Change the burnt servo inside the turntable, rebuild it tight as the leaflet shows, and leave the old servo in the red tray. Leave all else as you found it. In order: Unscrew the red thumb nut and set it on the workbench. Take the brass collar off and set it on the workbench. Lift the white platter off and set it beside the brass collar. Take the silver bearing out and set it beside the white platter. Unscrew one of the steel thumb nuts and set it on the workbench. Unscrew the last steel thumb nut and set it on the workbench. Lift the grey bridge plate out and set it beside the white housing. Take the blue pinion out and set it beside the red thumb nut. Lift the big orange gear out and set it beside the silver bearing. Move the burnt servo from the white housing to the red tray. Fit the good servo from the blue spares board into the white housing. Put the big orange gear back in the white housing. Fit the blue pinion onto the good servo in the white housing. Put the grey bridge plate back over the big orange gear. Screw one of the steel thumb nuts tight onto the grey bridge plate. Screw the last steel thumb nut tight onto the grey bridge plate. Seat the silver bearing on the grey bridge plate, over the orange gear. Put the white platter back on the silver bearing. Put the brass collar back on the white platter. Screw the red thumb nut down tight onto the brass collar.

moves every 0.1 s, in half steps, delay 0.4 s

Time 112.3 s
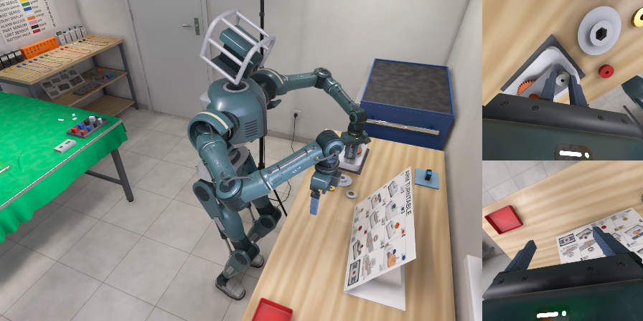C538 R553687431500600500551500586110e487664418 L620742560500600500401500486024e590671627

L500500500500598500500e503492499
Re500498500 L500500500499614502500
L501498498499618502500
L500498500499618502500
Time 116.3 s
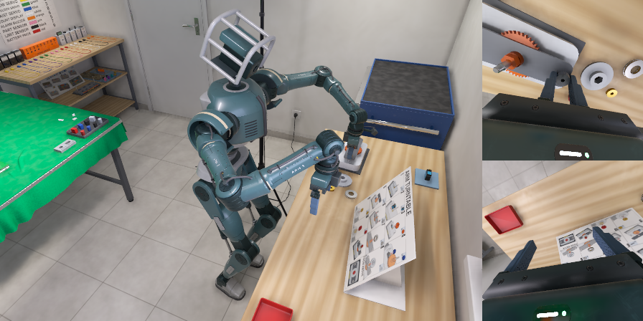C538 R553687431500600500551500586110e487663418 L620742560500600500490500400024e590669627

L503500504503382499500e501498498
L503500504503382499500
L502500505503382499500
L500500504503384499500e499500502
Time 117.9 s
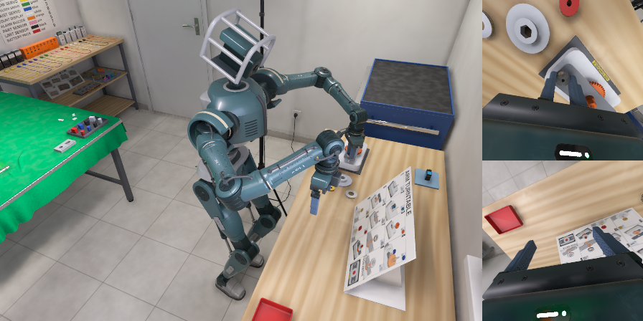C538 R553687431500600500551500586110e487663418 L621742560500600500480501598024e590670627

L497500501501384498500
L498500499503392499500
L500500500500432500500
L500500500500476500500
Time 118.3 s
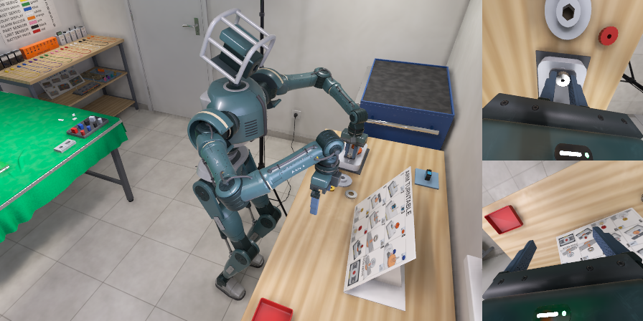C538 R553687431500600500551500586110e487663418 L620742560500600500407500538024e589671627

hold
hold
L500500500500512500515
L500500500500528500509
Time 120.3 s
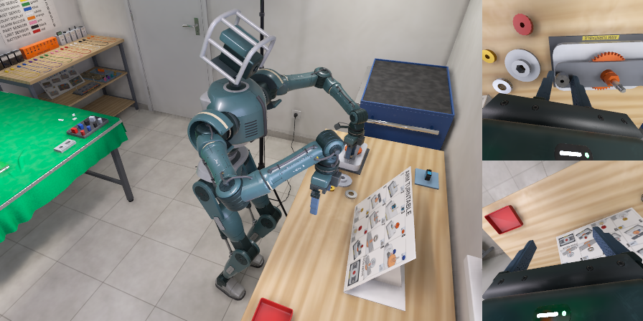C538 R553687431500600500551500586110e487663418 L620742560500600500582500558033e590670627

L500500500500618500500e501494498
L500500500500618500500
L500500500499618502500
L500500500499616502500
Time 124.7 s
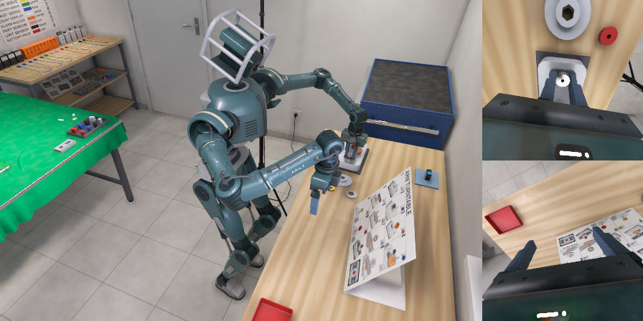C538 R553687431500600500551500586110e487663418 L620742560500600500407500538024e589671627

hold
hold
L500500500500512500515e503492499
L500500500500528500509
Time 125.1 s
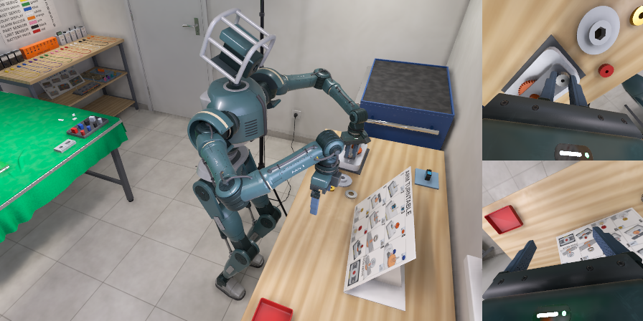C538 R553687431500600500551500586110e487663418 L620742560500600500401500486024e589672627

L500500500500562500500
L500500500500594500500
L500500500502610501500
L500500500501612503500e501494498
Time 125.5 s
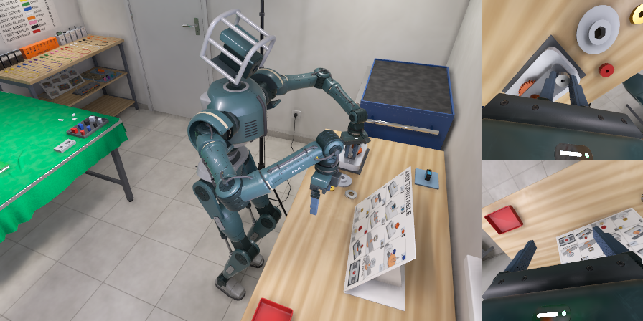C538 R553687431500600500551500586110e487664418 L620742560500600500400500496033e589671627

L500500500499610502500
L500500500499610502500
L500502500500610500500
L500500500500610500500e500496500
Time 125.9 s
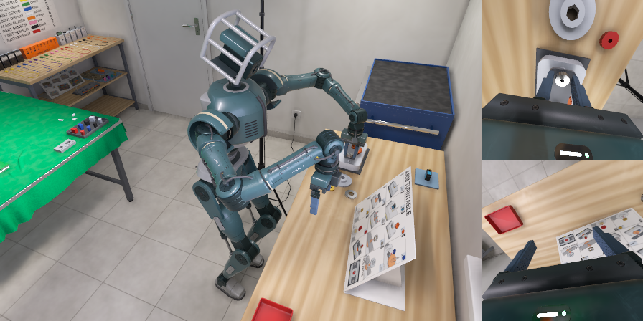C538 R553686431500600500551500586110e487663418 L620742560500600500425500566033e590671627

L499500502499614502500
L500500500499614502500
L500500500500610500500
L500500500500610500500e503490499
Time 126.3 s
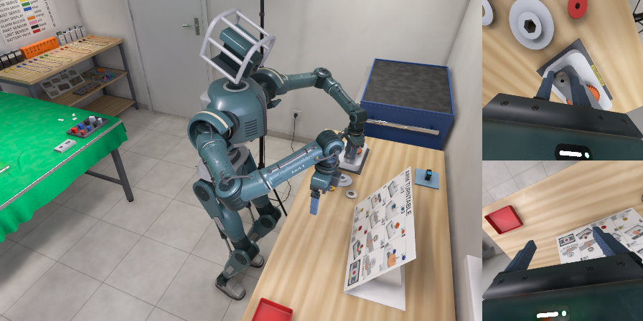C538 R553687431500600500551500586110e487663418 L620742560500600500488500599033e590671627

L500500500502610501500
L501498498499610502500
L500500500499612502500
L499500502500604500500
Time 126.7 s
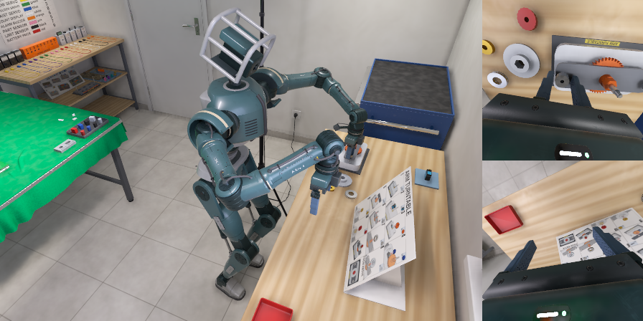C538 R553687431500600500551500586110e487663418 L620742560500600500567500574033e589671627

L500500500500566500500
hold
hold
L500500500500500500500
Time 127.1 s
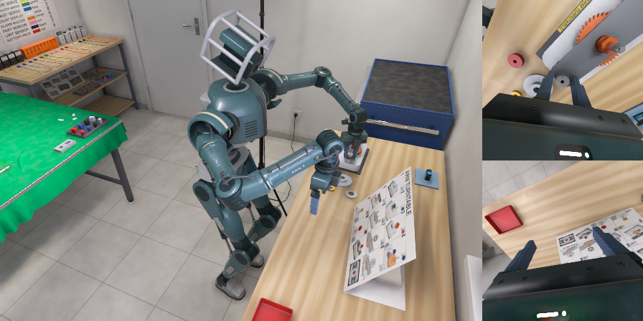C538 R553686431500600500551500586110e487663418 L620742560500600500600500492033e590670627

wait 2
L500500500500488500481
L500500500500472500500
L500500500501438498500e501496498
L500500500501406498500
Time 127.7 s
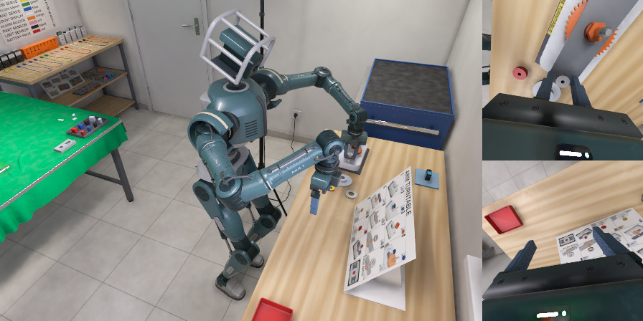C538 R553687431500600500551500586110e487663418 L620742560500600500598500481033e590670627

L500500500500392500500
L500500500500388500500
L500500500501386498500e499500502
L502500501501390498500
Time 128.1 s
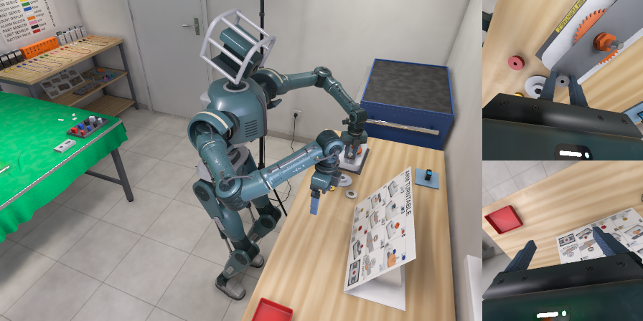C538 R553686431500600500551500586110e487663418 L620742560500600500597500525025e590670627

L502500501501390498500
L502500501501388498500e500500500
L502500501501386498500
L501500503503388499500
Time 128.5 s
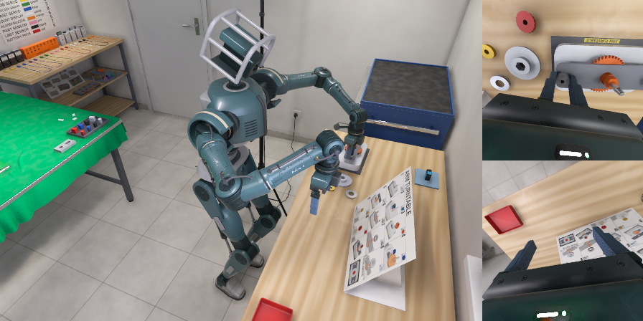C538 R553687431500600500551500586110e487663418 L620742560499600500546500589025e590670627

L501500503503388499500e501500498
L501500503503388499500
L501500503503390499500
L501500503503388499500
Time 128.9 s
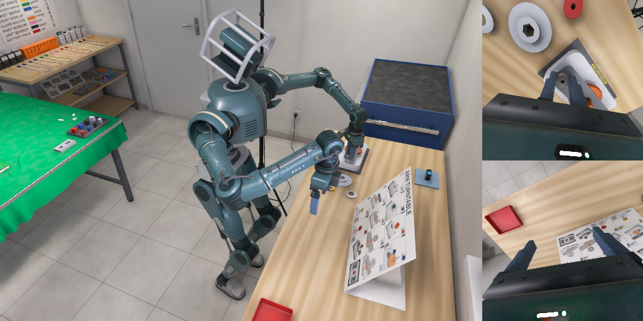C538 R553687431500600500551500586110e487663418 L620742560499600499464501593025e589671627

L500500504503388499500e501500498
L501500503503396499500
L501500503503434499500
L500500504502476501500
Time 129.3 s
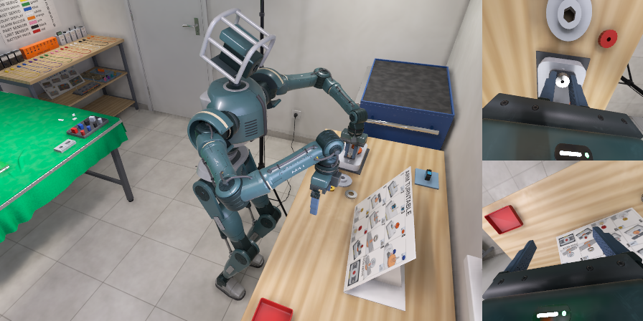C538 R553687431500600500551500586110e487663418 L620742560500600499406500535025e589672627

L500500504500496500500
hold
hold
L498496504
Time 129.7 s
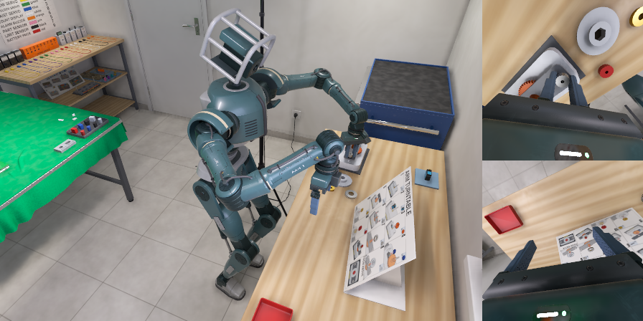C538 R553687431500600500551500586110e487663418 L620742560500600500401500486025e589672627

L498492504
hold
L499496502
hold
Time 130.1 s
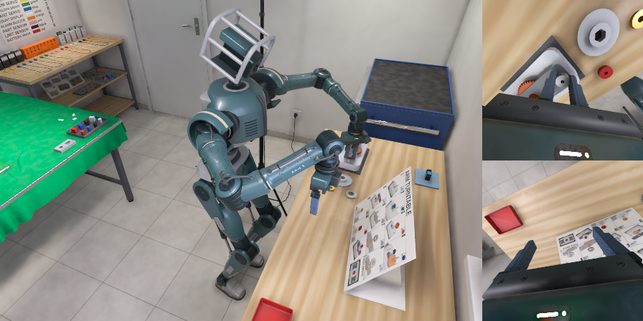C538 R553687431500600500551500586110e487663418 L620741560500600499401500486025e589672627

hold
L496482498500506500500
L490468493500514500500
L470486479500542500500
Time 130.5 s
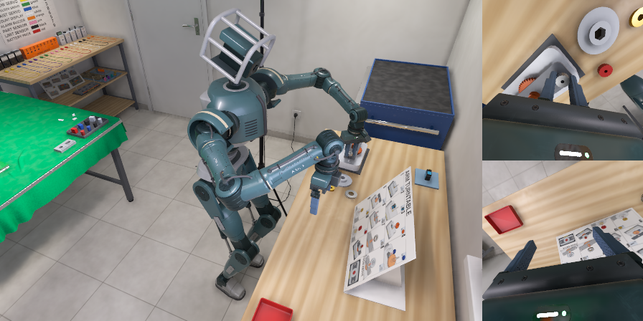C538 R553687431500600500551500586110e487663418 L620740560500600500401500486025e589671627

L449514464500572500500e509502482
L432538456502592501500e512510475
L426546451499602502500e515516465
L422550451499606502500e515520460
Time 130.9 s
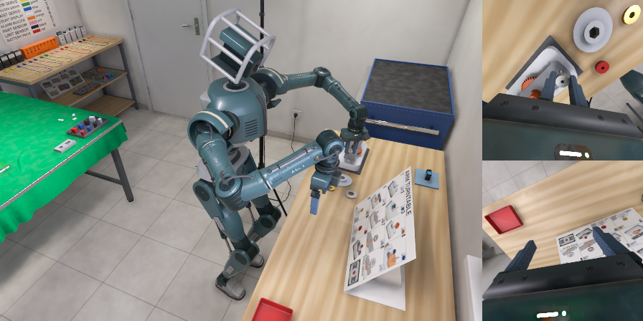C538 R553686431500600500551500586110e487663418 L617737558500600500400500501025e589671627

L423548449499606502500e516522454
L431546455499594502500e514522453
L441540462499582502500
L455530469499564502500
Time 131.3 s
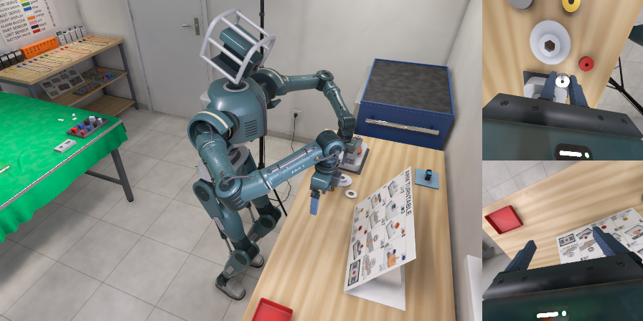C538 R553687431500600500551500586110e487663418 L601746548500600500428500569025e592673620

L466524479500546500500
L481522489500526500500
L494522495500510500500
L498522499
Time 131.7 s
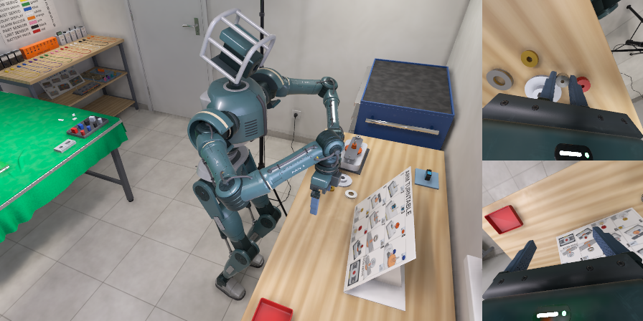C538 R553687431500600500551500586110e487663418 L588755539500600500482500598025e595678611

L500516500
L500508500
hold
hold
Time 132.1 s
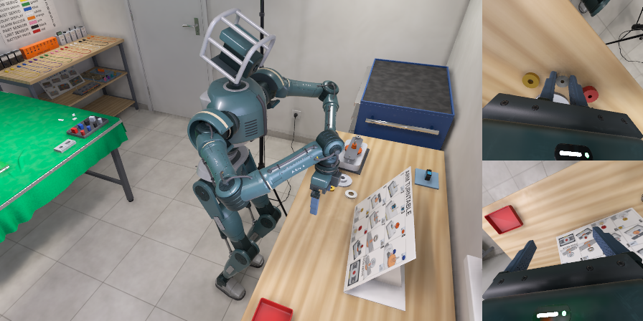C538 R553687431500600500551500586110e487663418 L586760537500600500494500600025e595681608

L500504500500500500515
L500502500500500500514
hold
L500498500
hold
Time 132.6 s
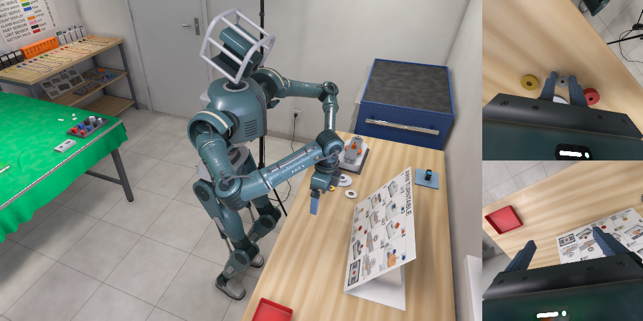C538 R553687431500600500551500586110e487663418 L586760537500600500494500600025e595681608

hold
hold
hold
L501482503
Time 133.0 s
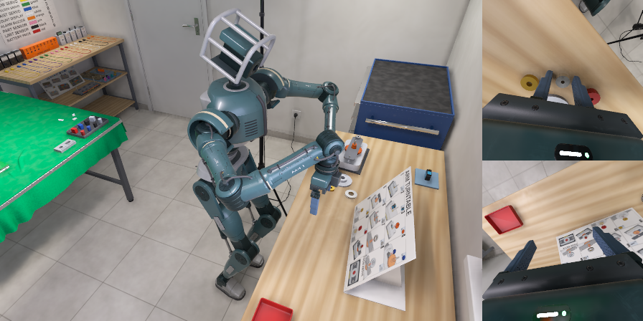C538 R553687431500600500551500586110e487663418 L586760537500600500494500600039e595681608

L503462508500506500500
L507446523500528500500
L512440544499552502500e493452550
L520454565499578502500
L525474581500596500500
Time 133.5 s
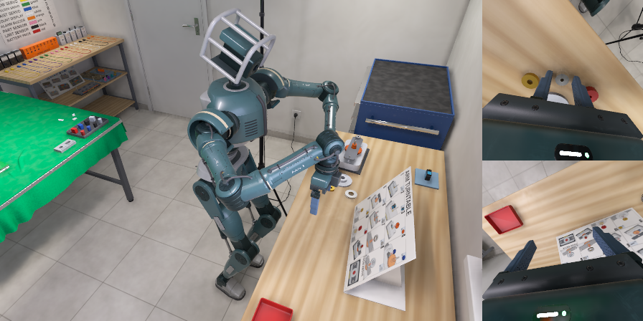C538 R553687431500600500551500586110e487663418 L586756538500600500496500600039e595679609

L525484590502602501500
L525486590502604501500
L525486586502604501500
L524486583502600501500
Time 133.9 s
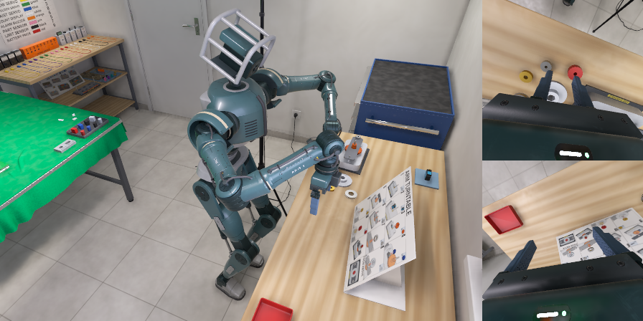C538 R553687431500600500551500586110e487663418 L590747551500600500548500588039e591671624

L531486577501600503500
L540486568499600502500
L553486559500600500500
L562486550500602500500
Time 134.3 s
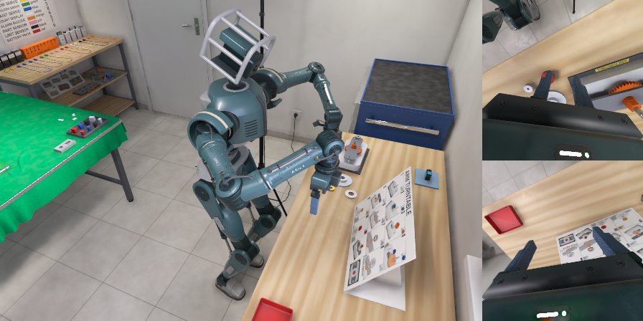C538 R553687431500600500551500586110e487663418 L595743571500600500596500529039e580667641

L570488543502600501500
L577488538500600500500
L582486533500600500500e514492489
L584486534500604500500e521492484
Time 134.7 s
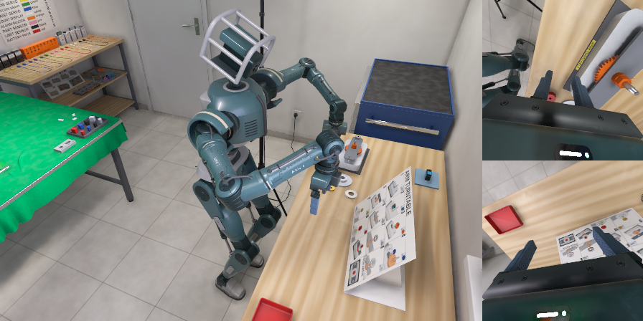C538 R553687431500600500551500586110e487663418 L606740584500600500590500457039e573666648

L580486532500600500500e520494481
L574488531500592500500e520498481
L565488527500580500500e519496480
L552490521500566500500
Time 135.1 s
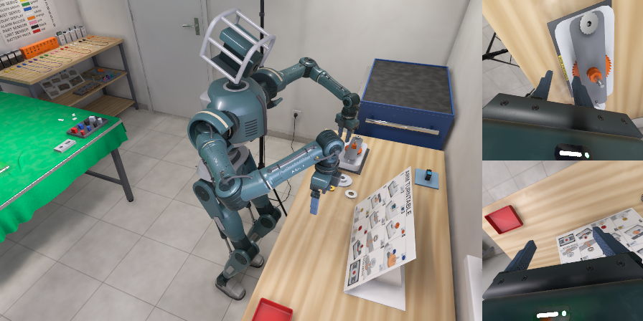C538 R553687431500600500551500586110e487663418 L624737592499600500535500406039e575665646

L534498512501542498500
L514510507501520498500
L505512503
hold
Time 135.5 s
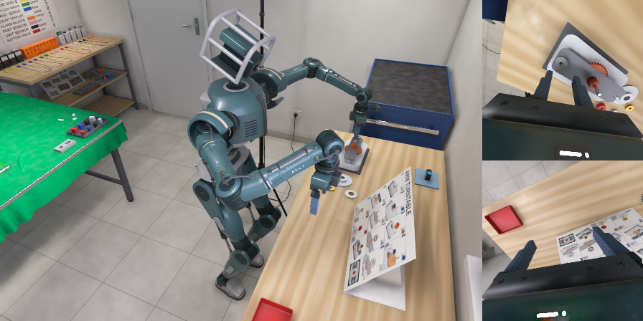C538 R553686431500600500551500586110e487663418 L638735598499600500475500403039e580664642

hold
hold
L500500500
hold
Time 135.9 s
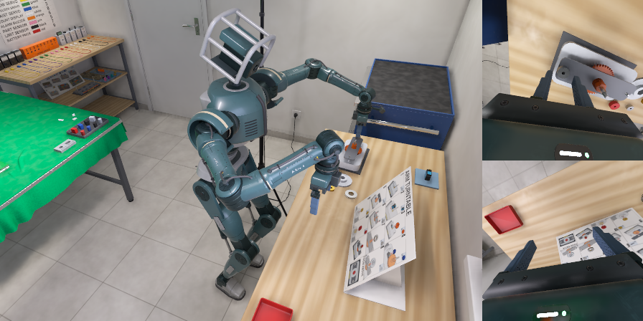C538 R553687431500600500551500586110e487663418 L640736598500600500467500406039e580664641

hold
L501516498
L504530497
L503530499
L500522500
L500512500
hold
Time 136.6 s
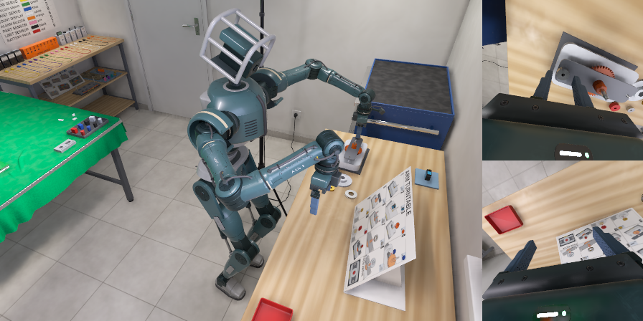C538 R553687431500600500551500586110e487663418 L641740598500600500467500406039e581665640

hold
hold
L500500500500500500475
hold
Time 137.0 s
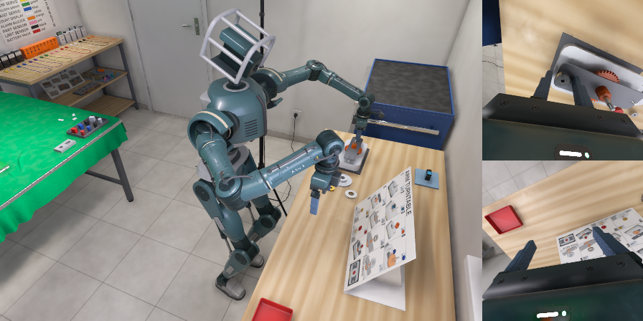C538 R553687431500600500551500586110e487663418 L641743598500600500467500406039e582666639

hold
hold
hold
hold
hold
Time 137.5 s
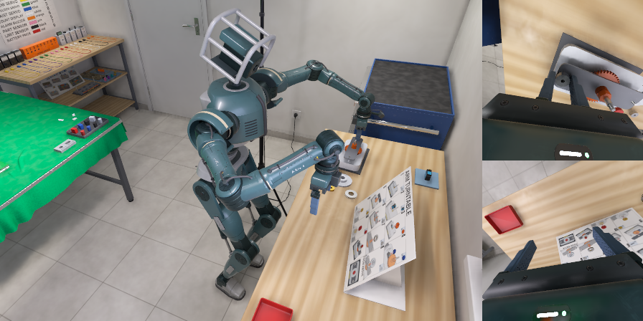C538 R553687431500600500551500586110e487663418 L641743598500600500467500406025e582666639

hold
L500500500500490500500
L500500500500472500500
L500500500500438500500
L500498500501404498500
L500498500501388498500
L500498500501386498500e503496499
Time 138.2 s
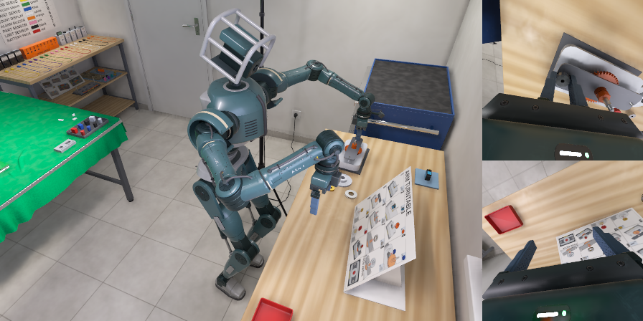C538 R553687431500600500551500586110e487663418 L641743598500600500473500404024e582666639

L499498502501386498500
L499498502503386499500
L499498502502386501500
L499498502500386500500e503496499
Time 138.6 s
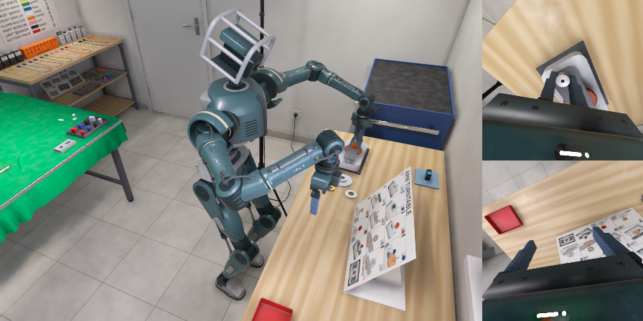C538 R553687431500600500551500586110e487663418 L641743598500600500552500414024e581666639

L499498502503384499500
L499498502503386499500
L499498502500384500500
L499500502500386500500
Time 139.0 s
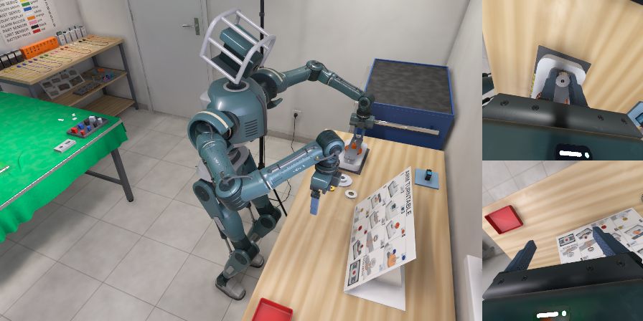C538 R553687431500600500551500586110e487663418 L641743598500600500596500473024e581666639

L499500502501384498500e499496502
L497500501503386499500
L497500501503386499500
L497500501501388498500
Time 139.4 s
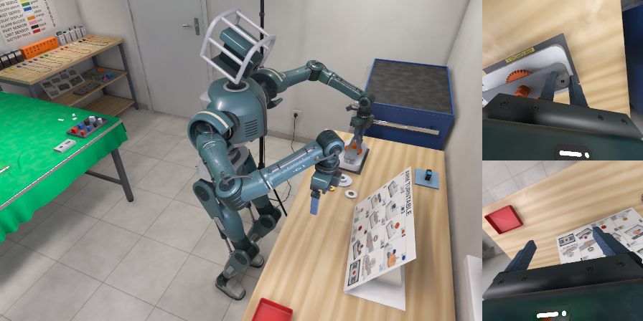C538 R553687431500600500551500586110e487663418 L641743598500600500576500565024e582666639

L497500501501386498500e502494501
L497500501500384500500
L497500501500386500500
L497500501502386501500
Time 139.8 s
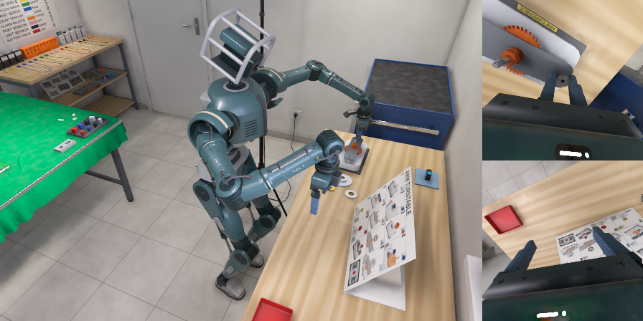C538 R553687431500600500551500586110e487663418 L641743598500600500512500599024e582666639

L497500501502386501500
L497500501501386498500
L497500501503384499500e503494499
L498500499502384501500
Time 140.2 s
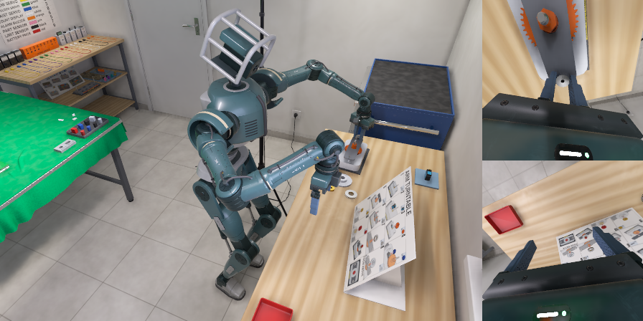C538 R553687431500600500551500586110e487663418 L641742598500600500424500565024e582666639

L498500499500384500500
L498500499500394500500
L500500500500434500500
L500500500500476500500
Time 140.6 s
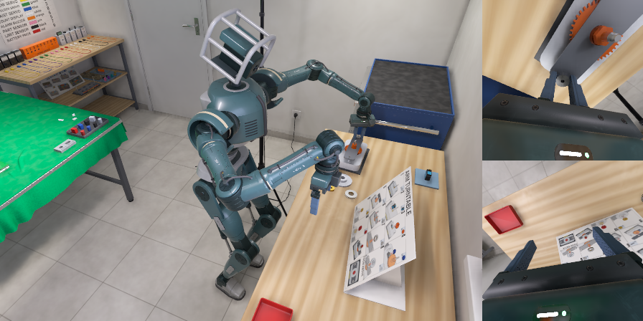C538 R553687431500600500551500586110e487663418 L641742598500600500401500485024e582665639

L500500500500496500500
hold
L500500500500502500515
L500500500500512500509
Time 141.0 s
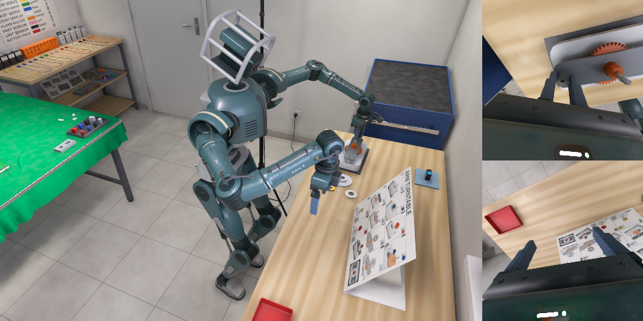C538 R553687431500600500551500586110e487663418 L641742598500600500421500439024e582666639

L500500500500528500500
L500500500500562500500
L500500500500598500500e499494502
L500500500500612500500
